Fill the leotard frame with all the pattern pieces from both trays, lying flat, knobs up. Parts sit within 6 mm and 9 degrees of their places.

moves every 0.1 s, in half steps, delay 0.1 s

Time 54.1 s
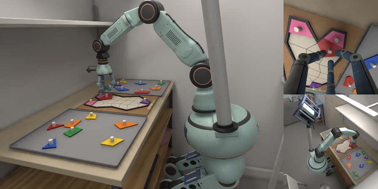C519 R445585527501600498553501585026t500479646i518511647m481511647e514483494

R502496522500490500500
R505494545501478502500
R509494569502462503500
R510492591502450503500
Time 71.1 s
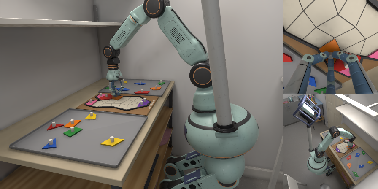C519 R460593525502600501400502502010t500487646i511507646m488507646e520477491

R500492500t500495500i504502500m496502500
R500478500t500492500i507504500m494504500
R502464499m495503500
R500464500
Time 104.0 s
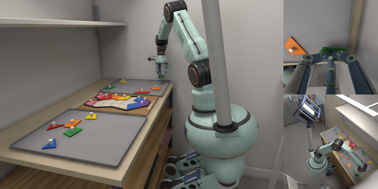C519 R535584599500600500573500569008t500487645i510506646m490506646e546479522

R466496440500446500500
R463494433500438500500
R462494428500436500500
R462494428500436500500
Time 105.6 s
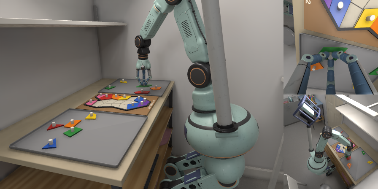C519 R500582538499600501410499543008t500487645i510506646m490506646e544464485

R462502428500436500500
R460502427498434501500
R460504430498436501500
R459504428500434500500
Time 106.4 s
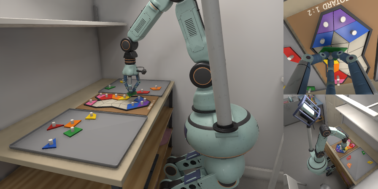C519 R483583506500600501416500446008t500487645i510505646m490506646e543463479

R460506430500438500500
R466508440500446500500
R475510456498460501500
R485522474498474501500
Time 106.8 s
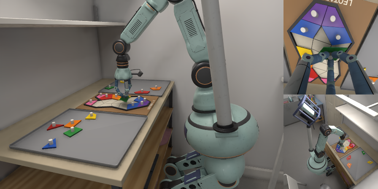C519 R474585492500600501447500415008t500487645i510505646m490506646e538464477

R492530486498486501500
R498522494
R499512498
R500504500
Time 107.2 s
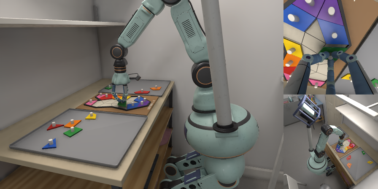C519 R473590489499600500455499411008t500487645i510505646m490506646e535466478

hold
hold
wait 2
R503504500
R504508499500500497500
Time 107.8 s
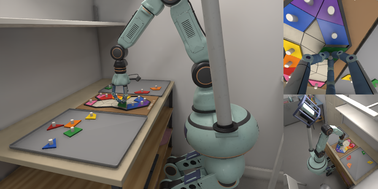C519 R473591489499600500455499411008t500487645i510505646m490506646e535466478

R503510500
R500510500
R502508493
R506504488
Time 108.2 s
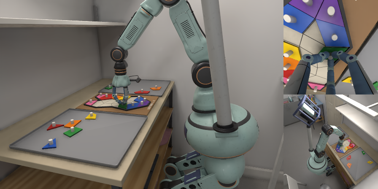C519 R474593489500600500455500411008t500487645i510505646m490506646e533467478

R505502491
R503502495t500511495i487491492m513491492
Rt500504499i495497498m504497498
R502498499t500499500i501501500m499501500
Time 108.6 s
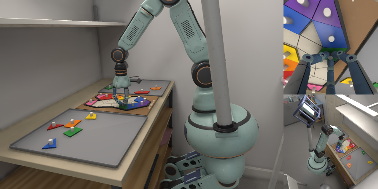C519 R474593487500600500455500411009t500486646i510505646m489506646e534467477

R502496499t500497500i503502500m498502500
R500492500t500496499i504503499m496503499
R500478500t500493500i507504500m494504500
R500464500
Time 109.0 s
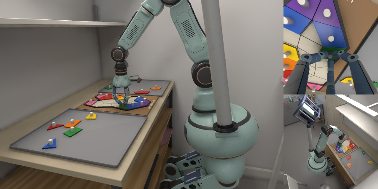C519 R474591487500600500455500411018t500481646i514508645m485508645e535466477

R500464500t500497501
R500474500
R500486500
hold
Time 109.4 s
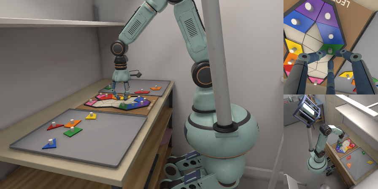C519 R474585487500600500455500411026t500478647i518510646m482510646e539464476

hold
R484498490500498500500
R466496479500496500500
R447496465500494500500
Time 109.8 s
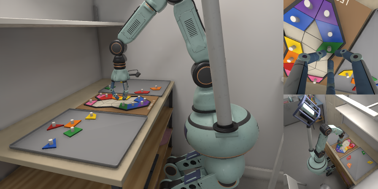C519 R471584485500600500456500410026t500478647i518510646m482510646e537465476

R433496456500490500500
R425500450500488500500
R421502448498490501500
R421506448498490501500
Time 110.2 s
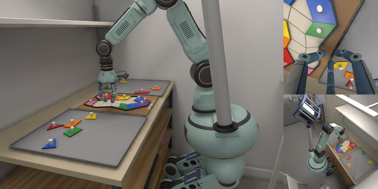C519 R457584476501600500462501407026t500478647i518510646m482510646e529469475

R421508448498488501500
R434510455500490503500
R451510467501494502500
R470506481500496500500
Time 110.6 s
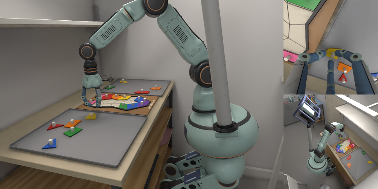C519 R440586465501600501470501405026t500478647i518510646m482510646e514478471

R483504491
R495502497
hold
hold
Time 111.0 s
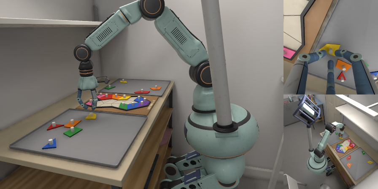C519 R438587463501600500471500404026t500478647i518510646m482510646e513479470

hold
hold
R497516500
R497532500
R497536500
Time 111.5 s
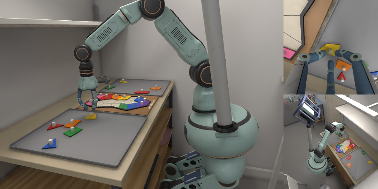C519 R438589463500600500471500404026t500478647i518510646m482510646e511481470

R500530500t500505500i496498501m503498501
R500520500
R500512500t500505500i496498500m504498500
Rt500505500i495497500m505497500
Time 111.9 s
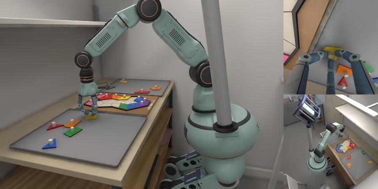C519 R437595463500600500471500404020t500483647i516509647m484509647e509482470

Rt500505500i495497500m505497500
Rt500505500i495497500m505497500
Ri494497500
R500496500t500504498i494497497m506497497
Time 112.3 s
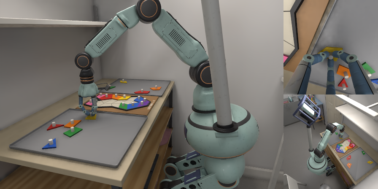C519 R438595463500600500471500404011t500487647i512506648m487507648e509482470

R500490500t500510494i487493491m514492491
R500476500t500514492i482490487m519489487
R500464500t500511494i486492491m515491491
R500458500
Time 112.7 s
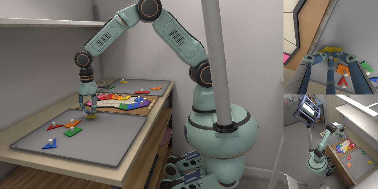C519 R438591463500600500471500404008t500488646i510506647m489506647e511481470

R500460500i486492491
R500476500t500511494i485492491m515492491
hold
R500500500t500512494i485492490m516491490
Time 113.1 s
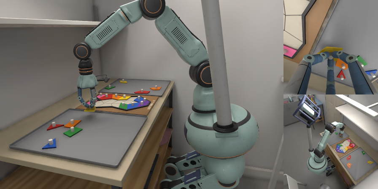C519 R438585463500600500470500404008t500488646i510506647m489506647e513479470

hold
R500500500500502500500
R504500505500512500500
R507498509500526500500
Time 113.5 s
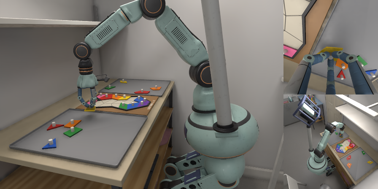C519 R438585463500600500470500405008t500488646i510506646m489506647e513479470

R512496516500542500500t500512493i484491490
R515496519500552500500t500513493m517490489
R517496522500560500500i483491489
R520498525499564498500t500514492i481490488m519489487
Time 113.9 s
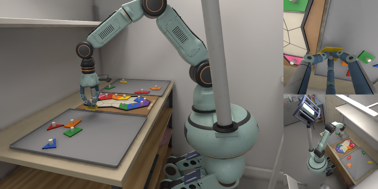C519 R440584467500600500439500421008t500488646i510506646m489506647e516476472

R520498525499566498500t500515492i480489487m520488486
R519496524500566500500
R519496524500566500500
R519498524500566497500
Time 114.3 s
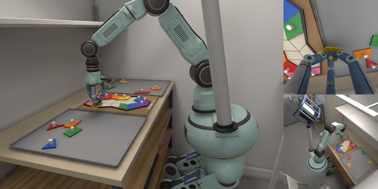C519 R445583472500600500408500460008t500489646i510506646m489506646e520474474

R519498524500566497500
R519500524500564500500
R519500524500566500500
R519500524502566499500
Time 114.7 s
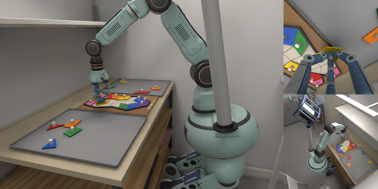C519 R448583477501600500400501503008t500489646i510506646m489506646e522473475

R519500524502566499500
R519500524500566500500
R519502524500564500500
R519502524502564499500
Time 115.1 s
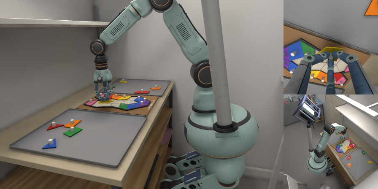C519 R453583483501600500418501557008t500489646i510506646m489506646e525471477

R519502524500566497500
R519502524500566500500
R519502524500564500500
R520502525502566499500
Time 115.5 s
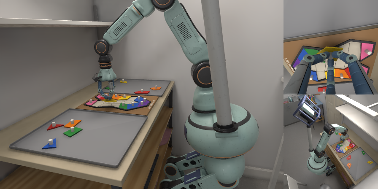C519 R457584488501600500455501589008t500489646i510506646m489506646e527470478

R519502524502566499500
R519504524502564499500
R515506519500554500500
R511510514500542500500
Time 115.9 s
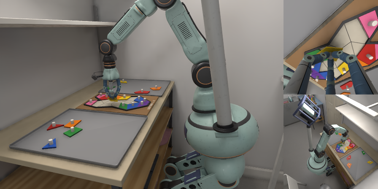C519 R461584493502600500502500600008t500489646i510506646m489506646e529469479

R507520509502526499500
R504530505502512499500
R501524502500504500500
R500512500
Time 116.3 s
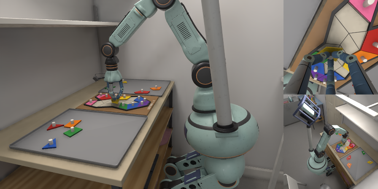C519 R463589495502600500519500598008t500489646i510506646m489506646e527470480

R500504500500500500500
hold
hold
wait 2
R499504498502500499500
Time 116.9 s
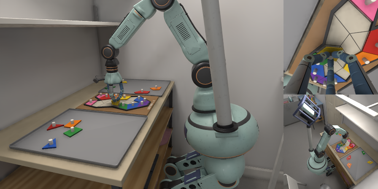C519 R463590495502600500519500598008t500489646i510506646m489506646e526471480

R496510498502500496500
R497512500
R500510500
R503506495
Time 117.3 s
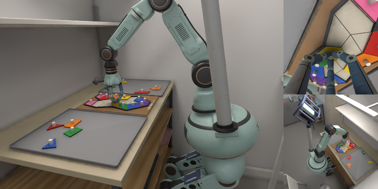C519 R462592495504600501519499598008t500489646i510506646m489506646e524472480

R503502490
R501502492
Rt500511494i485491491m516491490
Rt500504498i495497497m506497497
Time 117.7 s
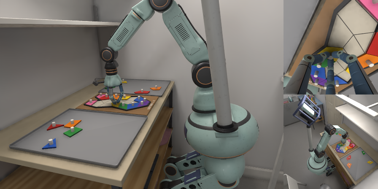C519 R463593493504600501519499598008t500488646i510506646m489506646e524472480

Rt500499500i501501500m499500500
R502496499t500497500i503502500m497501500
R502490499t500495500i504502500m496502500
R500478500t500491500i507504500m493504500
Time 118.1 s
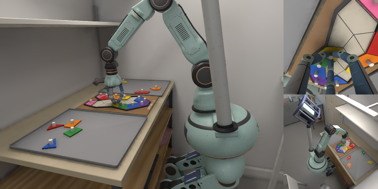C519 R463592493504600501519499598014t500485646i513507646m486507647e525471480

R500466500t500494500m495503500
R500466500i504502500
R500472500i501501500
hold
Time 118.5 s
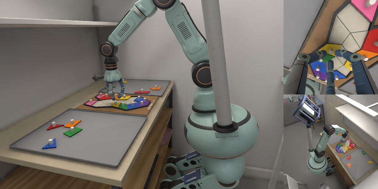C519 R463585493504600501519499598026t500479646i519510647m481510647e529469479

R500496500
hold
hold
R490498480
R478496459
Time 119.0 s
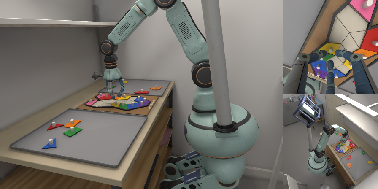C519 R463584493504600501520499598026t500479646i519511647m481510647e529469479

R465496436
R456494418498500501500
R449494405
R446494402
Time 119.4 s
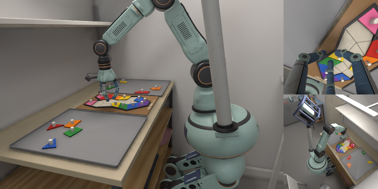C519 R454583478504600501519499598026t500479646i519511647m481510647e523472474

R444496399500500503500
R445498401
R447500400
R448502401
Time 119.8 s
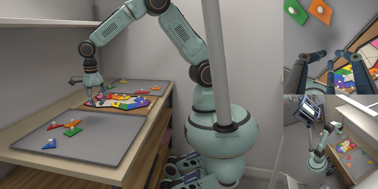C519 R442582456503600501519498598026t500479646i519511647m481510647e514478466

R445504401497500502500
R445504401
R445506401
R445508401500500503500
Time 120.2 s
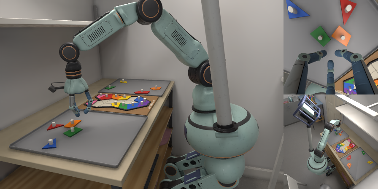C519 R430583433502600500520499598026t500479646i519511647m481510647e504488456

R446512402
R449514405
R456512418
R466508438
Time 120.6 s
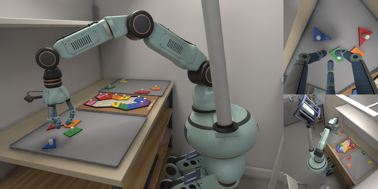C519 R418586413501600501520499598026t500479646i519511647m481510647e495505444

R479504460498500504500
R488500479
R494498492498500501500
hold
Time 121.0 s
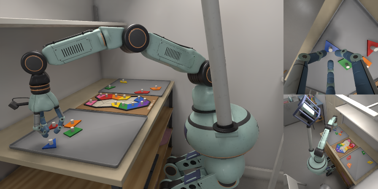C519 R414587405500600500520500598026t500479646i519511647m481510647e493511440

hold
hold
hold
R498518501
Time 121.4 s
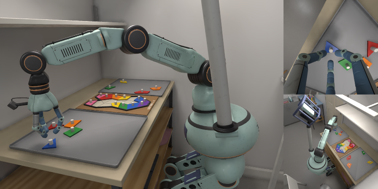C519 R414587405500600500520500598026t500479646i519511647m481510647e493511440

R498536501
R497538500
R497530500t500504500i496498500m505498500
R500522500
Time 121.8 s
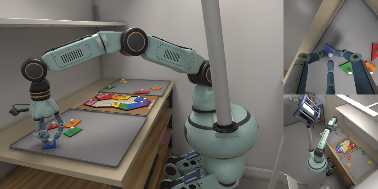C519 R414594405500600500520500598025t500480646i518510647m482510647e492513440

R500514500t500504500i496498500m505498500
Rt500504500i496497500m505497500
Rt500504500i496497500m505497500
Rt500504501i495497500m505497500
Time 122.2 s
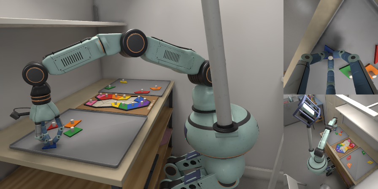C519 R414596405500600500520500598013t500485646i513507647m488507647e491514440

Rt500504500i495498500m505497499
R500496500t500503499i496498498m505497498
R500488500t500508495i488493493m512493492
R500474500t500514491i482489487m519489486
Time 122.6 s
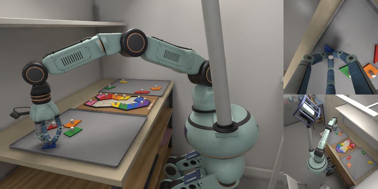C519 R413595405500600500520500598009t500487647i511506647m489506647e492514440

R502462499t500516491i480489486m521488485
R502458499t500510495i486493492m514492492
R501458502i487493492
R500474503
